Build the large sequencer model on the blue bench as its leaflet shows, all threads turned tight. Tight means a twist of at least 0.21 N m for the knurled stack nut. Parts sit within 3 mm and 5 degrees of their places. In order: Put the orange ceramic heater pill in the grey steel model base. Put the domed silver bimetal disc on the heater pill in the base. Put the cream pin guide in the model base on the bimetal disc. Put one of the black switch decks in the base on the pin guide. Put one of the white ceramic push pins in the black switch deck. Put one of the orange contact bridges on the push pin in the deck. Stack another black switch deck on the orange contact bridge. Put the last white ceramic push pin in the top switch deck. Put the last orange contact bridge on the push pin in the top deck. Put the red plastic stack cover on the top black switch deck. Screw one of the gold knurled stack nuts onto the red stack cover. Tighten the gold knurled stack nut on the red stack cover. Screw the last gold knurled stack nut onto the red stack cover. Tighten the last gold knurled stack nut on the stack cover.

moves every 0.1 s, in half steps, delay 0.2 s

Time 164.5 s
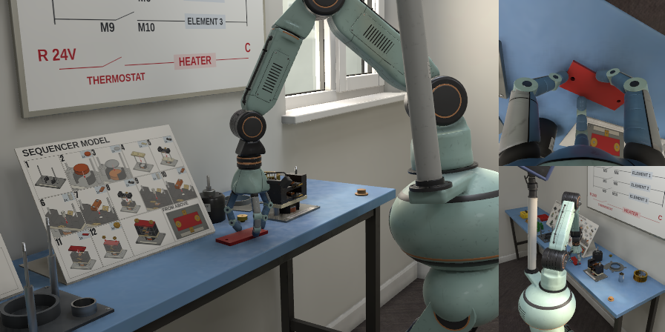C511 R496606603500600500428500430048t500470646i529516646m471516646e541470615

Rt500504499i490495497m510495497
hold
R500502500
R500500500
R500496500
R501490501
R500484500
R500478500
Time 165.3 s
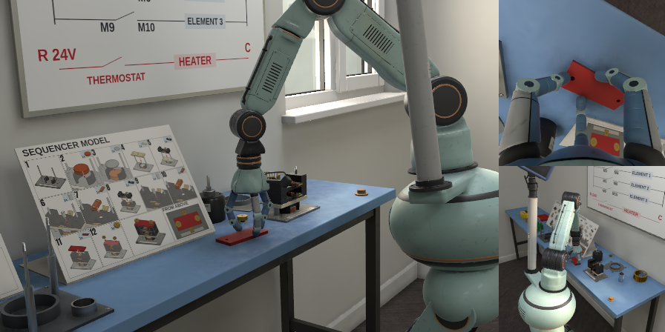C511 R496605603500600500428500430046t500471645i529514646m471514646e542469615

R500466500
R503450503
R506432511500498500500
R513416524500496500500
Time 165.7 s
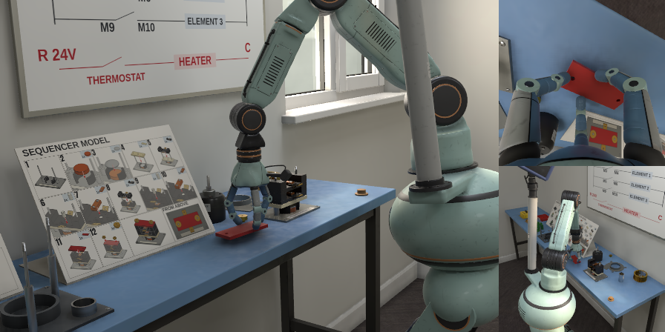C511 R496599603500600501428500430046t500471645i529514646m471514646e547464616

R522412540499494499500
R533420558499492499500
R542436572500492500500
R546450582501492499500
